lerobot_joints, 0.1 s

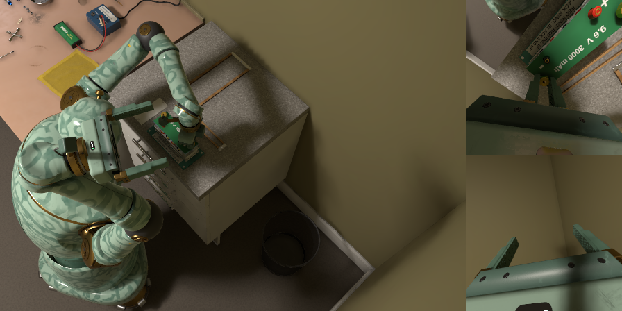R joints 169 11 -17 70 99 -165 -89, 349 -235 745, 99 3 10, 3 -100 -2, 110. L joints 136 29 -99 116 -100 101 -158, 468 83 86, 1 0 -100, 51 86 0, 18. Torso joints 124. Base. Camera 349 -674 1508, 15 42 -89, 96 -26 4
{"right_j1.pos": 169.3, "right_j2.pos": 10.7, "right_j3.pos": -16.8, "right_j4.pos": 69.9, "right_j5.pos": 99.4, "right_j6.pos": -164.7, "right_j7.pos": -89.4, "right_grip.pos": 100, "left_j1.pos": 135.8, "left_j2.pos": 28.7, "left_j3.pos": -99.2, "left_j4.pos": 115.7, "left_j5.pos": -100.4, "left_j6.pos": 100.6, "left_j7.pos": -158.0, "left_grip.pos": 16, "t1.pos": 123.8, "forward.pos": 0.0, "left.pos": 0.0, "turn_left.pos": 0.0}

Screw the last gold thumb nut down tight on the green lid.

{"right_j1.pos": 169.3, "right_j2.pos": 10.7, "right_j3.pos": -16.9, "right_j4.pos": 69.9, "right_j5.pos": 99.5, "right_j6.pos": -164.7, "right_j7.pos": -89.4, "right_grip.pos": 100, "left_j1.pos": 135.8, "left_j2.pos": 28.8, "left_j3.pos": -99.1, "left_j4.pos": 115.7, "left_j5.pos": -100.4, "left_j6.pos": 100.7, "left_j7.pos": -157.7, "left_grip.pos": 12, "t1.pos": 123.9, "forward.pos": 0.1, "left.pos": 0.0, "turn_left.pos": 0.0}
